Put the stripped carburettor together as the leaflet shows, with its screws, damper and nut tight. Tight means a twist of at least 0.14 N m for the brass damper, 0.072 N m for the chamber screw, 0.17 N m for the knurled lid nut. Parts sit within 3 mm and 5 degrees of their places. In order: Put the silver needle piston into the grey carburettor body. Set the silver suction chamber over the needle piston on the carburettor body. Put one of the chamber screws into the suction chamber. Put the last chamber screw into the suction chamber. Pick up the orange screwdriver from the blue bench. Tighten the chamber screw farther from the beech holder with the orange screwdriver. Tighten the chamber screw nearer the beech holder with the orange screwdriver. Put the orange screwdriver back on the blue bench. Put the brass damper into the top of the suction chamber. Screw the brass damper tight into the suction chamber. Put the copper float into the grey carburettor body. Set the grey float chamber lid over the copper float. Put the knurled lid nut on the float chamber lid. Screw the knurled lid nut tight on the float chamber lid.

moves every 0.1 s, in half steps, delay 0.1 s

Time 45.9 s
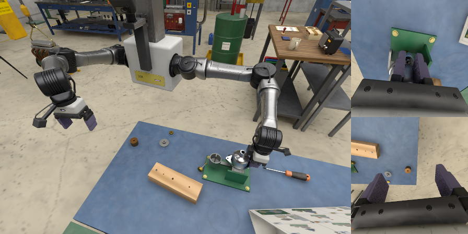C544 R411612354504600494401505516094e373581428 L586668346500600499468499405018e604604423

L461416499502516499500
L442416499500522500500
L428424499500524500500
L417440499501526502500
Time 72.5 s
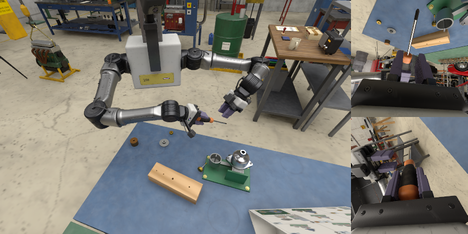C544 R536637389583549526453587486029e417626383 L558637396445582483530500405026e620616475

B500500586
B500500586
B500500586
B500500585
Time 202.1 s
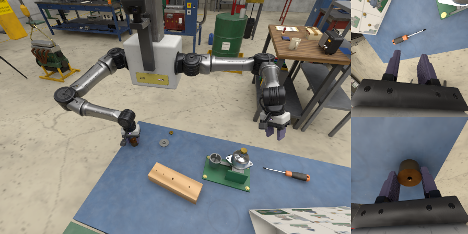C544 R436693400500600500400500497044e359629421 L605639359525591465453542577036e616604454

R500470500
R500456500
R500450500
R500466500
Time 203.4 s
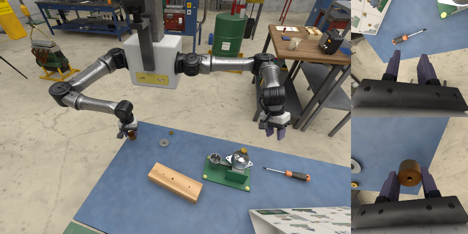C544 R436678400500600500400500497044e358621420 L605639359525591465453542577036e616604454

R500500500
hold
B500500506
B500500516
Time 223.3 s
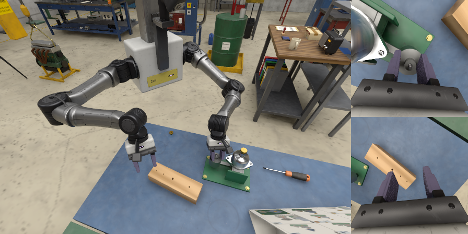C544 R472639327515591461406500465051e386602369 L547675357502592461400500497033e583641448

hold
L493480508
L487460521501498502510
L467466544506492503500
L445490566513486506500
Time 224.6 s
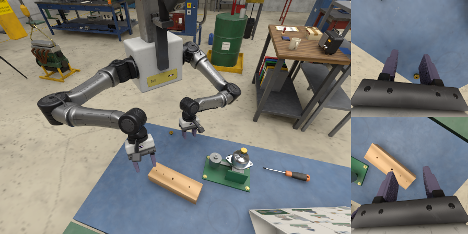C544 R471639327515591461406500465051e386602369 L514674393501598482406495467043e579646448

L425512582518480503500e475480473
L424512580518480503500e469480469
L428518576515482503500e465496474
L439524567514484501500e464502477
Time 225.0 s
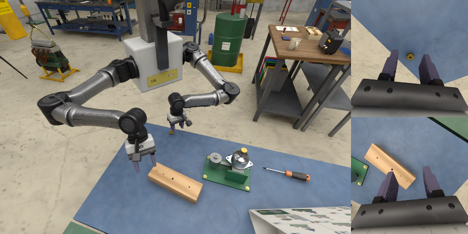C544 R471639327515591461406500465051e386602369 L498676410500600494412497453043e575641442

L460538543510490501500e476502486
L483544519504494500500e491504496
L496532505
hold
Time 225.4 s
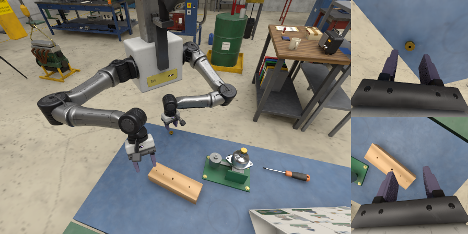C544 R471639327515591461406500465051e386602369 L491684418501600500415500447043e570642439

hold
hold
L500520500
L498542501
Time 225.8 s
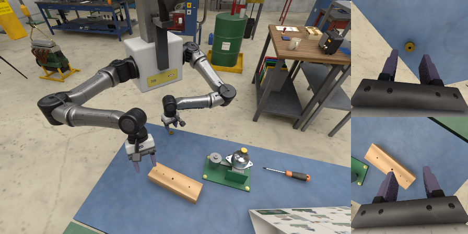C544 R471639327515591461406500465051e386602369 L491685418500600500415500447043e570642439

L498554501
L498552501
L500540500
L500528500
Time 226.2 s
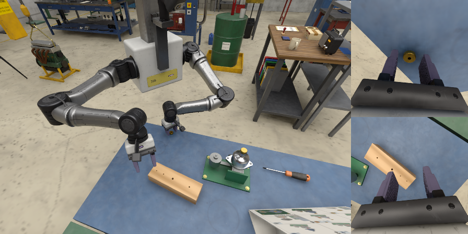C544 R471639327515591461406500465051e386602369 L491696418500600500415500447043e569648441

L500514500
L500506500
hold
L500500500500500500472
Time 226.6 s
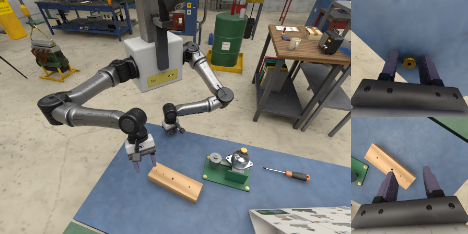C544 R471639327515591461406500465051e386602369 L491698418500600500415500447043e569650442

hold
hold
hold
hold
hold
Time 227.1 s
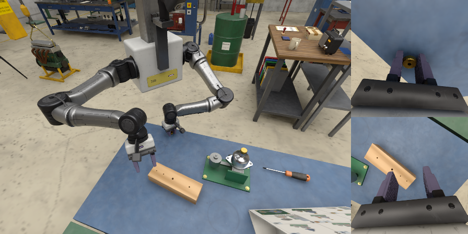C544 R471639327515591461406500465051e386602369 L491698418500600500415500447024e569650442

L500498500
L500484500
L500468500
L502456499
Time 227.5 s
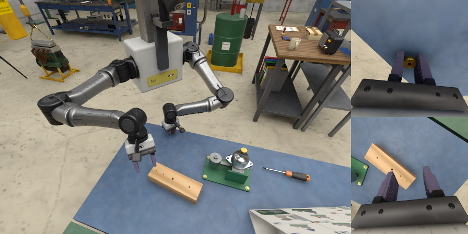C544 R471639327515591461406500465051e386602369 L491697418500600500415500447023e569649442

L502450499
L500466500
hold
hold
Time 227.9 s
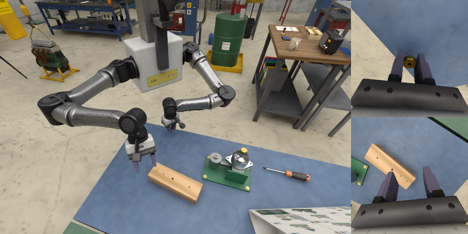C544 R471639327515591461406500465051e386602369 L491688418500600500415500447023e569645440

hold
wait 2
L517492481
L536484461
L555476443
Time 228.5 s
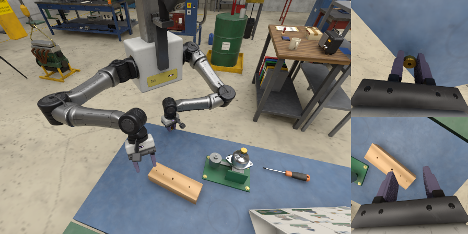C544 R471639327515591461406500465051e386602369 L492688417500600500415500447023e570644440

L564472434
L568470429
L569470426
L567470427
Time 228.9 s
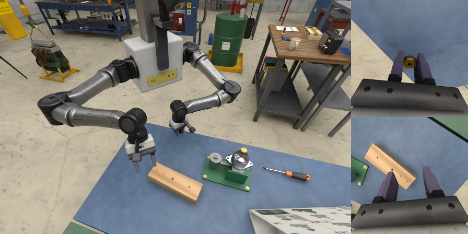C544 R471639327515591461406500465051e386602369 L505682403500600500415500447023e577638442

L567470427
L568470429500500500500
L568470429
L570470428
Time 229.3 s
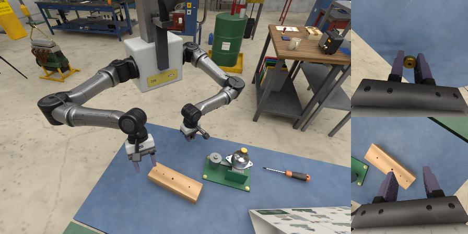C544 R471639327515591461406500465051e386602369 L519676388500600500415500447023e580631442

L567470427
L567470427
L568470429
L564470431
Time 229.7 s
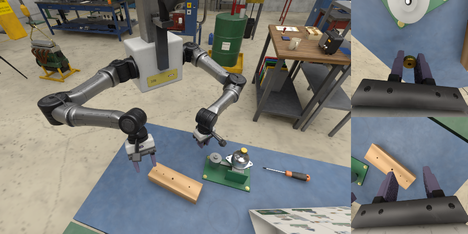C544 R471639327515591461406500465051e386602369 L534669373500600501415500447023e579626440

L558476437
L540500457
L521522476
L507522492
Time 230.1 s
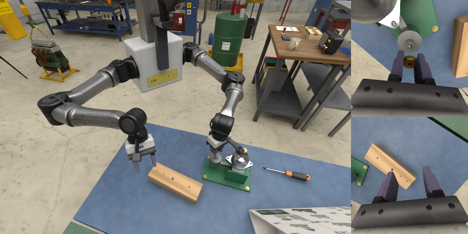C544 R471639326515591461406500465051e386602369 L546665360500600500415500447023e575621436

hold
hold
hold
L498504501
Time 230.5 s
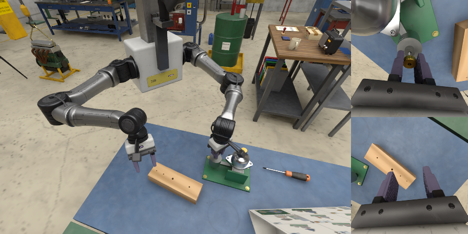C544 R471639327515591461406500465051e386602369 L547668359500600500415500447023e574622436

L498508501
L498510501
L500510500
L500510500
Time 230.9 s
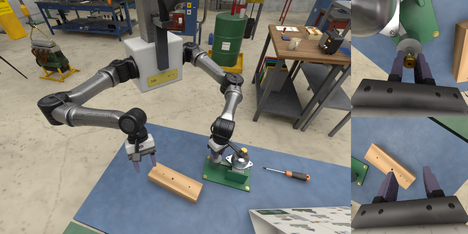C544 R471639327515591461406500465051e386602369 L547669359500600500415500447023e574623436

L500510500
L500508500
L500510500
L500508500
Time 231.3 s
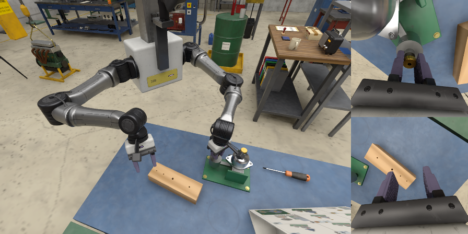C544 R471639327515591461406500465051e386602369 L547672359500600500415500447023e574624436

L500508500
L499504498
hold
hold
L499504498500548500500
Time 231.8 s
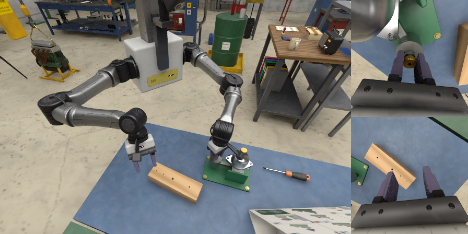C544 R472639327515591461406500465051e386602369 L547673359500600500415500447023e574625436

L499504498500594500500
L499504498501614502500
L499504498501618502500
L499504498498618501500
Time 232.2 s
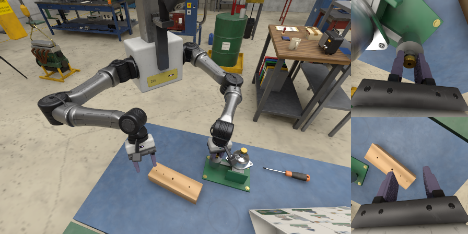C544 R472639327515591461406500465051e386602369 L547673359500600500400500498023e574624436

L499504498498618501500
L499504498501618502500
L499504498501618502500
L499504498500618500500
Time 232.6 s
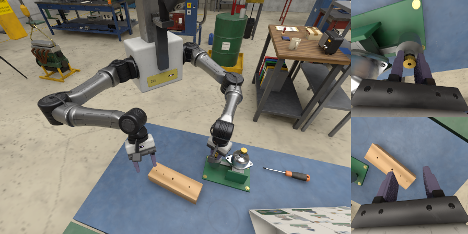C544 R471639327515591461406500465051e386602369 L547673359500600500434500575023e574622436

L499504498500618500500
L499504498501618502500
L499504498501618502500
L499504498500618500500
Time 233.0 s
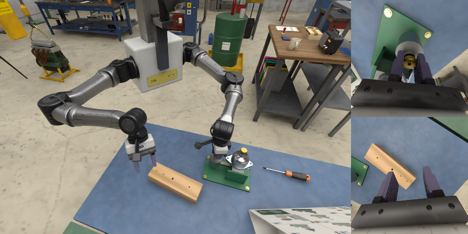C544 R471639327515591461406500465051e386602369 L547673359500600500513500599023e574621436

L499504498498618501500
L499504498501618502500
L499504498500618500500
L499504498500618500500
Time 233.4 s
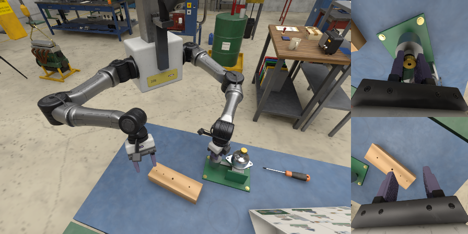C544 R471639327515591461406500465051e386602369 L547673359500600500584500555023e574620436

L499504498500612500510
L500504500500572500500
L500504500500528500500
hold
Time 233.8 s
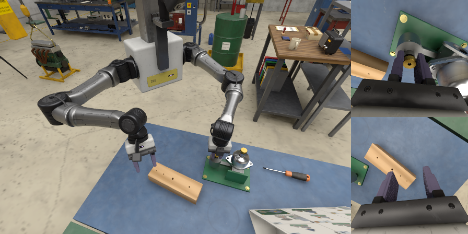C544 R471639327515591461406500465051e386602369 L547673359500600500599500485023e574620436

hold
hold
hold
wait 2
L500500500500456500500
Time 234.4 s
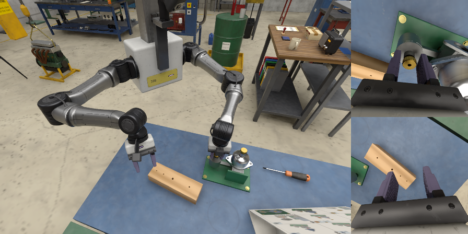C544 R471639327515591461406500465051e386602369 L547673359500600500599500483033e574620436

L500500500500410500500
L500500500500392500500
L500500500500392500500
L500502500500390500500
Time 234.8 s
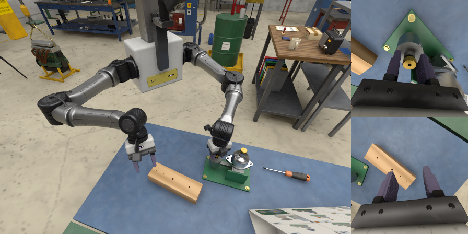C544 R471639327515591461406500465051e386602369 L547673359500600500594500534033e574620436

L500502500500390500500
L500500500500390500500
L500500500499390498500
L500500500499392498500
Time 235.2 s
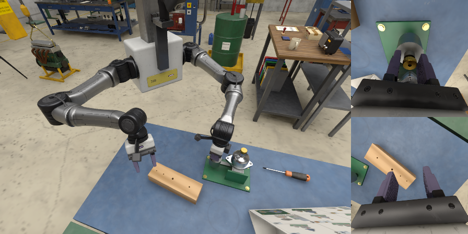C544 R471639327515591461406500465051e386602369 L547673359500600500540500592033e574621436

L500500500500392500500
L500500500500390500500
L500500500500390500500
L498500501500392500500
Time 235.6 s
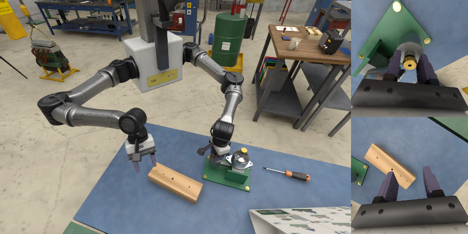C544 R471639327515591461406500465051e386602369 L547673359500600500462500592033e574621436

L500500500500390500500
L500500500500390500500
L500500500500398500482e498514501
L500500500500436500500
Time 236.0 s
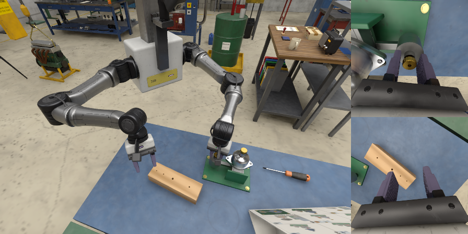C544 R471639327515591461406500465051e386602369 L547673359500600500407500536033e574622436

L500500500500476500500
L500500500
L500500500500508500500
L500500500500546500500
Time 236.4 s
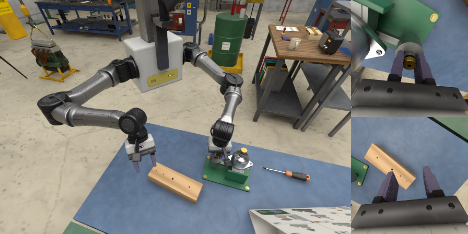C544 R471639327515591461406500465051e386602369 L547673359500600500400500508024e574624436

L500500500500586500500
L500500500500606500500
L500500500500608500500
L500500500500608500500
